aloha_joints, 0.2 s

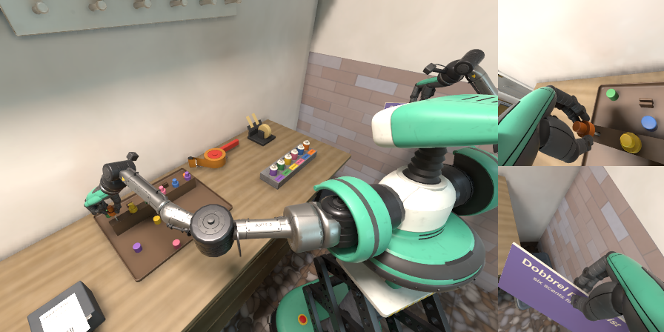R joints 130 87 -73 117 -95 106 -136, 395 -394 342, 0 0 -100, 94 -34 0, 0, tips 16 39 124, 24 53 126, 7 52 125, -10 43 56, -22 42 51. L joints 86 81 -66 49 60 -66 37, 441 800 116, -1 1 -100, -39 -92 0, 19, tips 15 -30 124, 24 -63 125, 6 -64 125, -10 -40 61, -21 -40 55. Torso joints 212. Base. Camera -177 538 717, 72 -27 -63, -34 -94 2
[1.493, 1.412, -1.158, 0.848, 1.041, -1.145, 0.646, 0.19, 0.015, -0.030, 0.124, 0.024, -0.063, 0.125, 0.006, -0.064, 0.125, -0.010, -0.040, 0.061, -0.021, -0.040, 0.055, 2.266, 1.520, -1.277, 2.046, -1.663, 1.856, -2.375, 0.00, 0.016, 0.039, 0.124, 0.024, 0.053, 0.126, 0.007, 0.052, 0.125, -0.010, 0.043, 0.056, -0.022, 0.042, 0.051, 0.212, 0.000, 0.000, 0.000]

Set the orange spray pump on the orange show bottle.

[1.570, 1.411, -1.111, 0.900, 0.972, -1.263, 0.639, 0.04, 0.017, -0.048, 0.118, 0.023, -0.053, 0.122, 0.005, -0.056, 0.122, -0.010, -0.040, 0.059, -0.021, -0.041, 0.054, 2.266, 1.520, -1.277, 2.045, -1.663, 1.856, -2.376, 0.00, 0.017, 0.057, 0.117, 0.022, 0.043, 0.122, 0.005, 0.042, 0.120, -0.010, 0.043, 0.056, -0.021, 0.042, 0.051, 0.212, 0.000, 0.000, 0.000]
